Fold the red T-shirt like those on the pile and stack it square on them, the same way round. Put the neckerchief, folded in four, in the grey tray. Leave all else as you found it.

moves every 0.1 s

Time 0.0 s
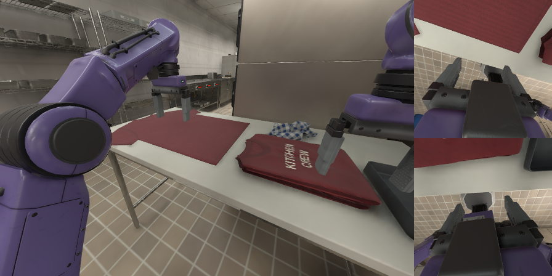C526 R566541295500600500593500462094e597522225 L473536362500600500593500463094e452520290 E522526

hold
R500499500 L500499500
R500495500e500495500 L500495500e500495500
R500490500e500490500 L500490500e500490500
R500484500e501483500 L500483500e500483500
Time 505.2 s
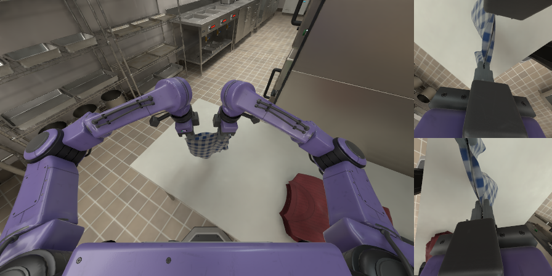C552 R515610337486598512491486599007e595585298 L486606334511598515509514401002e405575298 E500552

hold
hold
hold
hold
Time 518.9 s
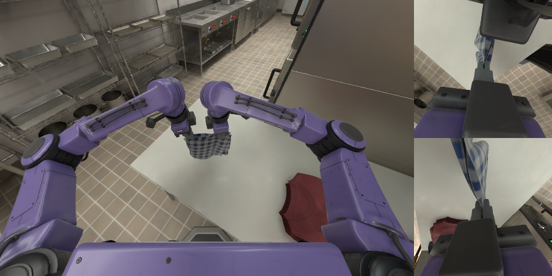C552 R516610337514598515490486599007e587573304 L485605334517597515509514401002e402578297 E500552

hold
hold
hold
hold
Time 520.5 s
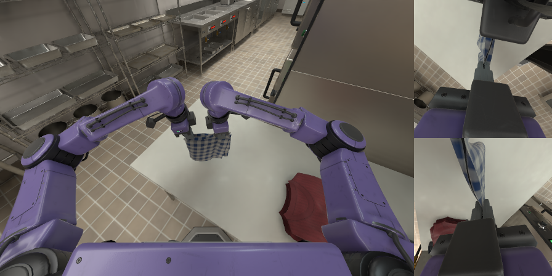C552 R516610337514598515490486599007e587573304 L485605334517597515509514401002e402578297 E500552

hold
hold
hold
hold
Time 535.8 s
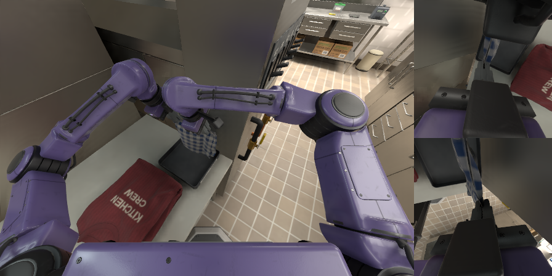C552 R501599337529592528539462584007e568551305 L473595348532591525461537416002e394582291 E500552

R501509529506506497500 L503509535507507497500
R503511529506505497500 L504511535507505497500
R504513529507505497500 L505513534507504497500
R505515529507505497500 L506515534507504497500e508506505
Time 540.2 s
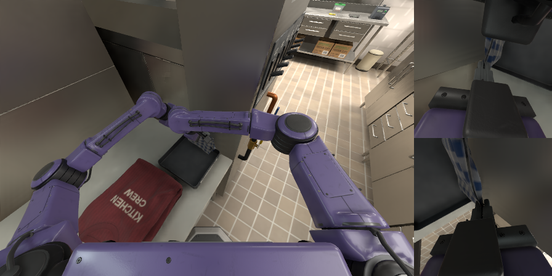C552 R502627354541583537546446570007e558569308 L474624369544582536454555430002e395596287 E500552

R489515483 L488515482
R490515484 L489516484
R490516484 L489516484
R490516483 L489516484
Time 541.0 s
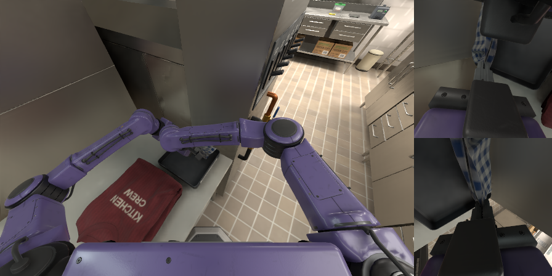C552 R494638342541583537546446570007e552573307 L466635357544583536454555430002e386599276 E500552

R491516485 L490516485e490500483
R491518484 L490518485499500501500
R491518485499500500500 L490517485
R491516486499500501500 L491516487
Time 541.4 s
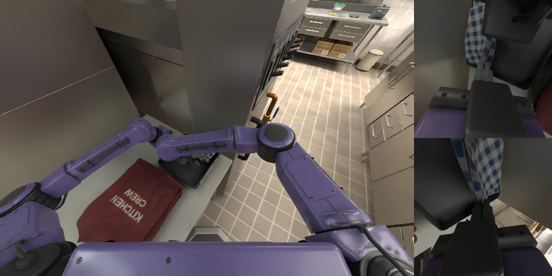C552 R490645337541583537546446570007e548578306 L463641352544583535454554430002e383599271 E500552

R492515488 L492515488
R494512490499500501500 L494512491
R496509493 L495509493
R498505496
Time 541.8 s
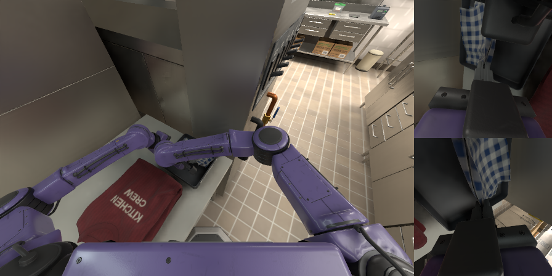C552 R488650333540584536547447571007e546580305 L461646348543583535454554429002e381599267 E500552

hold
hold
L500500500
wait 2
R499503498499500501500 L498503497498500501500
R498506496497500502500 L496507495497500502500
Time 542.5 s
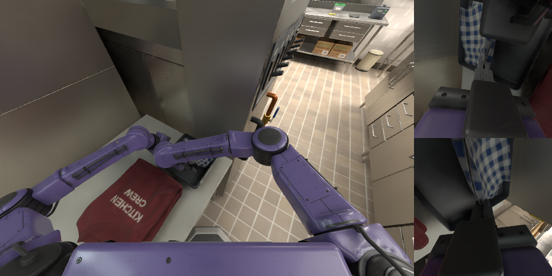C552 R488651333540584536547448571007e546580305 L460647348543583534454553429002e380599267 E500552

R496510493495500503500 L493512491495500504500
R495512490494500503500 L492516489494500505500
R494514489494500504500 L491518488493500505500
R493515488493500504500e502514498 L491519488493501505500e501504499
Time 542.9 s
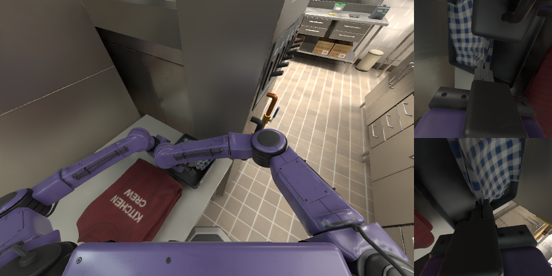C552 R486654330537587531548453574007e546583305 L458651345540587529452547426002e380599267 E500552

R493516488493500505500 L491520488492501505500e502506499
R493515489493500505500 L492520488492500505500
R494514490493500505500 L492519489493500505500
R495513490494500504500 L493517490494500505500
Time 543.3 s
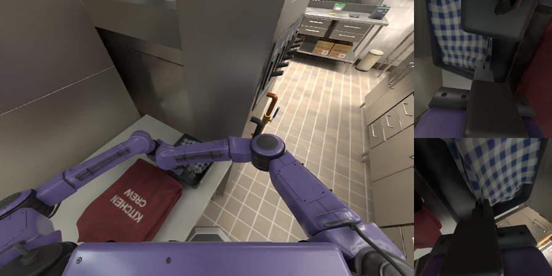C552 R483660326532592523551463578007e546587304 L455658340535592520449537422002e381600267 E500552

R496511491495500503500 L494514492495500504500
R497508493496500503500 L495511495496500503500
R498505496 L497507497
hold
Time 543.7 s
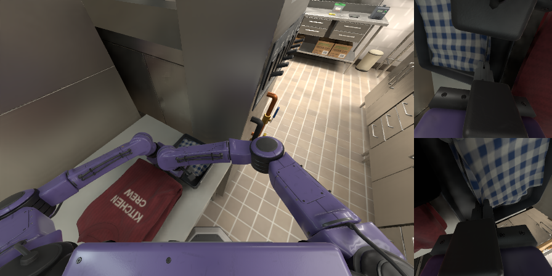C552 R482663324529594519552468579007e547590304 L454662338532593516448531421002e381601267 E500552

hold
hold
hold
R499501497 L498502499
R498502495499500500500 L497504497500500501500
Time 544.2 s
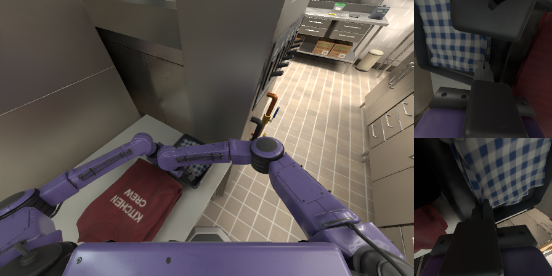C552 R482663324528594518552469580007e547590304 L454663338532594515448530421002e381601267 E500552

R496503493 L497505495
R496503492 L497505495500499502500
R496504492499500501500e498506498 L497505495
R497504493 L497505495
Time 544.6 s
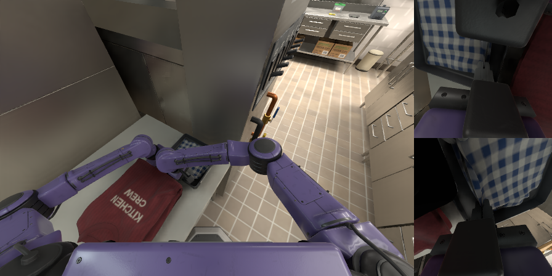C552 R480665321528594517552470580007e545591303 L453664336530594515448530420002e381600266 E500552

R498503495
hold
hold
L500501500
hold
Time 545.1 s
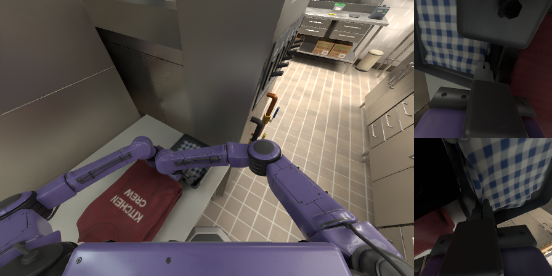C552 R480666320528595516552471580007e545592303 L453665335530594515448529420002e380600265 E500552

R500499500500500500514 L500501500500500500514
R501499501 L500500501
L501500502
R501499502 L502499502
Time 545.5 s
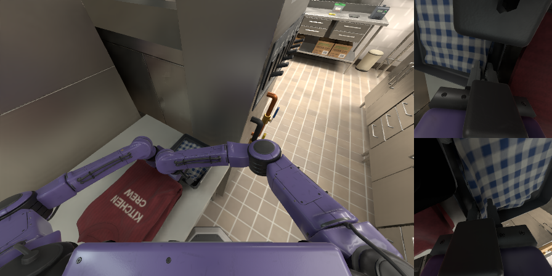C552 R480666320528595516552471580021e545592303 L453665335530594515448529420016e380600266 E500552

R502499502 L502499502
R502498503 L502499503
hold
R501499502
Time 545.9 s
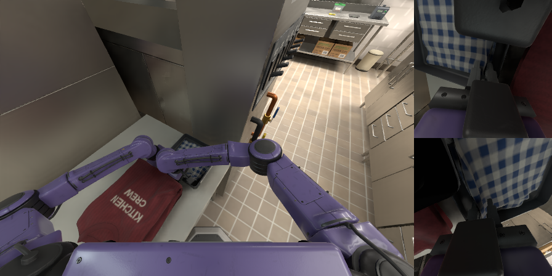C552 R480665321528595516552471580021e546591303 L453665336530594515448529420016e381601266 E500552

L501499500
hold
hold
hold
hold
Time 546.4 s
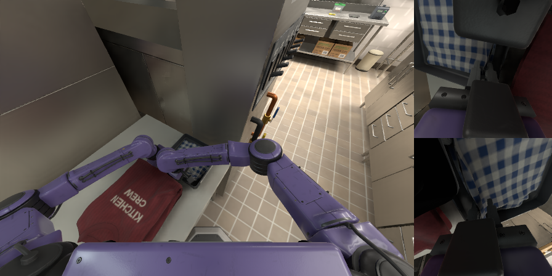C552 R481665321528595516552471580021e546591303 L453665336530594515448529420016e381601267 E500552

hold
hold
L501500500
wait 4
R498495499 L498495500
R496489498 L496489499
R494481496 L493480497e494492495
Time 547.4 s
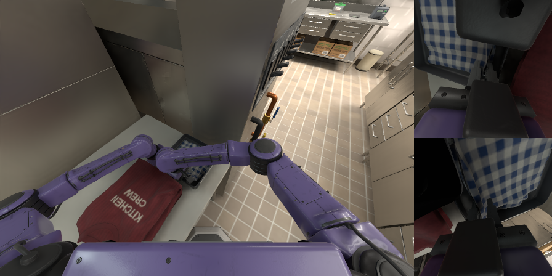C552 R480664321528595516552471580021e546590303 L453664336530594515448529420016e381600266 E500552

R493475495e496488502 L491475496e492490494
R493472494e497486502 L492471494e492488494
R494471494e497486502 L493470494
R495470494 L496470494
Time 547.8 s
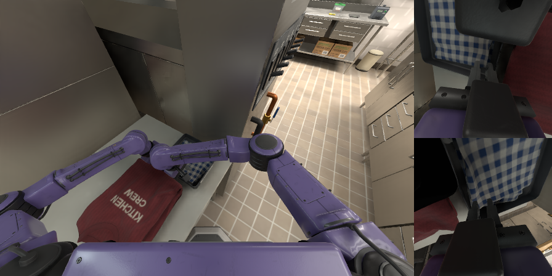C552 R478655320528595517552471580021e545586304 L450654335530594515448530420016e378596264 E500552

R496471493 L496470494
R497472494 L497472494
R497474494 L496474494
R498479496e498488501 L497480496
